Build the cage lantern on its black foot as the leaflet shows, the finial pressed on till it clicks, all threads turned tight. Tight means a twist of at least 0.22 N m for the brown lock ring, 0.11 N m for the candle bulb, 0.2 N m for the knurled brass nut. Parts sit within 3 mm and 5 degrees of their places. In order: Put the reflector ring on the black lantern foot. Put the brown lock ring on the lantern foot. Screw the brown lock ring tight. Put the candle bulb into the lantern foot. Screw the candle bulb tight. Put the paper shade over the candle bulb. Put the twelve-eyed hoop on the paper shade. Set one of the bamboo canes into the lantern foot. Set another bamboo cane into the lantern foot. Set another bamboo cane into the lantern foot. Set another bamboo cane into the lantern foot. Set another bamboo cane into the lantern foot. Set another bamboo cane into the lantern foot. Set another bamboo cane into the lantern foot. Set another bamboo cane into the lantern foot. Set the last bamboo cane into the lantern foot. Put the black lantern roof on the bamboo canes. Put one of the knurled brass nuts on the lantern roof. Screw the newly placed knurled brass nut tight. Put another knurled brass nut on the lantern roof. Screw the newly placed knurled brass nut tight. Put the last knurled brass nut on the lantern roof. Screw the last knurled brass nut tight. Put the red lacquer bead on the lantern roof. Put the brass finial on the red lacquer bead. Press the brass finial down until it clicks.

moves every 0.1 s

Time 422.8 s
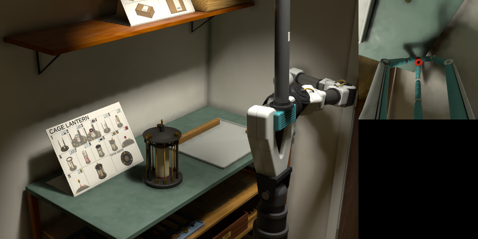C522 R644770879517596520561474575018t500485699i514508700m486508699e686693793

R487466488t500507498i489493496m511496496e499501501
R476461477
R463461467
R455462460
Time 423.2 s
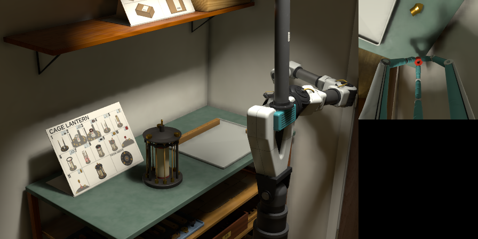C522 R637759874517596520561474575018t500485699i514508700m486508699e686693793

R450465455499500500500e491493511
R449466454e488492514
R448466453e485489517
R448466453499500501500e483484519
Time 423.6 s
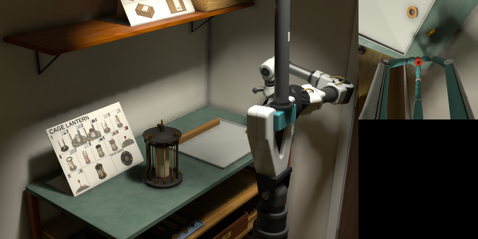C522 R621748860517596520561474575018t500485699i514508700m486508699e683690797

R448467453e480481521
R448467453e476478523
R448466454
R448466453498500501500
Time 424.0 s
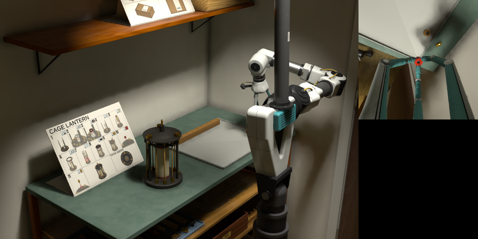C522 R603738845516597520561474575018t500485699i514508700m486508699e675683805

R448467453
R448468453
R447470453
R447471452i488495496m510495497e451463521
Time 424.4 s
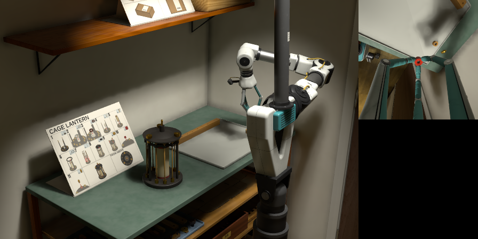C522 R588729832516597519561475575018t500485699i514508700m486508699e661671814

R446472452e447460518
R446473451499500501500e445460514
R446475451e443463511
R446476450e440464507
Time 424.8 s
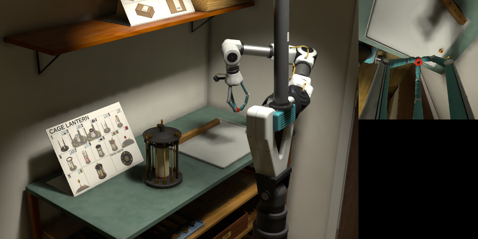C522 R569720817516597519561476575018t500485699i514508700m486508699e642657820

R445478450499500501500e438465503
R445480450
R445482450498500501500
R444483450
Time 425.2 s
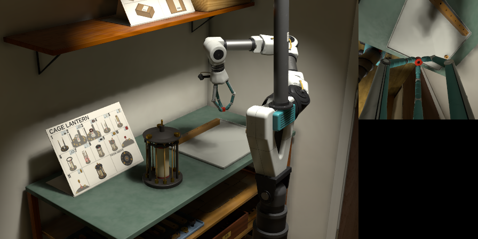C522 R551713802515597518561477576018t500485699i514508700m486508699e619645820

R444484449e435476487
R444485449e435476482
R444486449e435479478
R444486449e437484476
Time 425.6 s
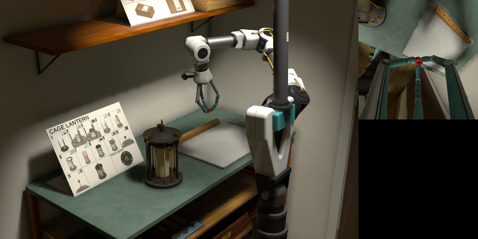C522 R530707784515597517561478576018t500485699i514508700m486508699e596637815

R444486449499500501500t500506498i489493495m511496496e439486472
R444485449e441487468
R445485449e443489465
R445485449499500502500e445491462
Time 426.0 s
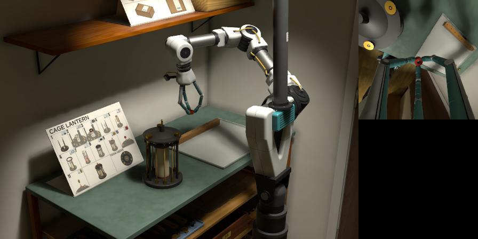C522 R511703768515598516561478576018t500485699i514508699m487508699e575632804

R444486449e447494459
R445486450e449496456
R449487453e453498455
R454488458
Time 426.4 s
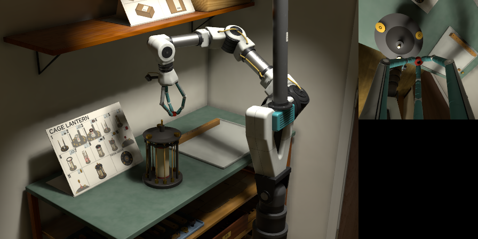C522 R492699752514598515562479576018t500485699i514508699m487508699e557629790

R465492467
R475497476
R486500486i488495496
hold
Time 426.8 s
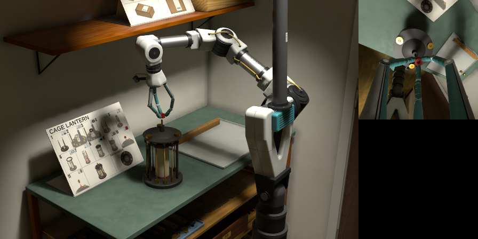C522 R482697743514598515562480576018t500485699i514508699m487508699e548630780

hold
hold
R500503498
R500508498501500499500
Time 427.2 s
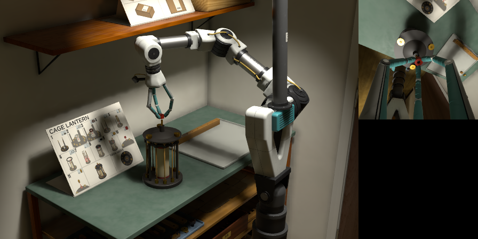C522 R482697743513598515562480576018t500485699i514508699m486508699e547630780

R500514498
R500517498
R500518498m510495496
R501517499
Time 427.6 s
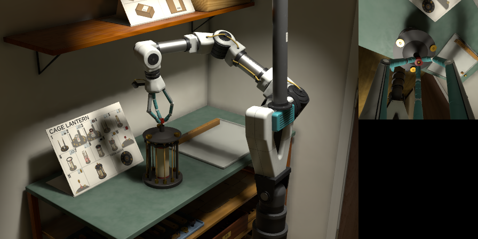C522 R482703743514598516561479576018t500486699i514509699m486508699e546632780

R500512499
hold
hold
Rt500504499i490494496m510497497
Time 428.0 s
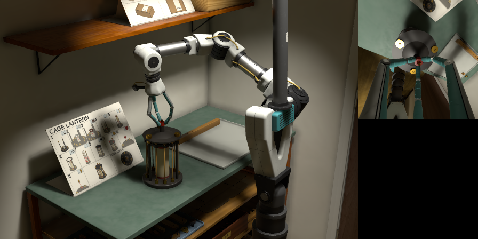C522 R482706743514598516561479576018t500486699i514509699m486507699e546634781

Rt500503500i492495498m508498498
Ri491495497
Rt500502500i496497499m504499499
R500499499t500500499i499500500m500499500
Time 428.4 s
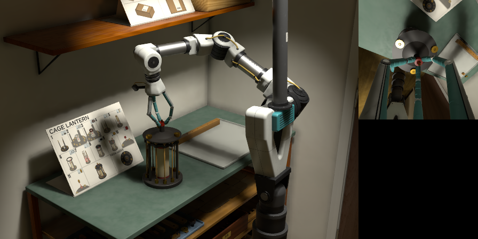C522 R482706743514598516561479576019t500485699i514509699m485508699e546634781

R500498499t500499499i501501500m499500500
Rt500499500m499501500
Rt500498500i502501499m499501499
Rt500497500i503501500m498502500
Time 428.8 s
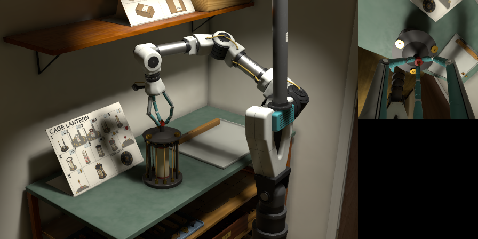C522 R482705743514598516561479576023t500483699i516510699m483509699e546634781

R501493498t500497500i503502500m498502500
R501484498t500497500
R503474501501501500500t500497500i502501500m499501500
R509469508501504501500
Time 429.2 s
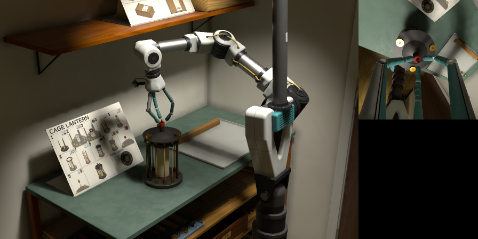C522 R482700743514598516562479576030t500479699i519512699m481511699e546632780

R518475519501508501500
R530491533500513502500e533492532
R540506545501518503500
R547517553501521504500
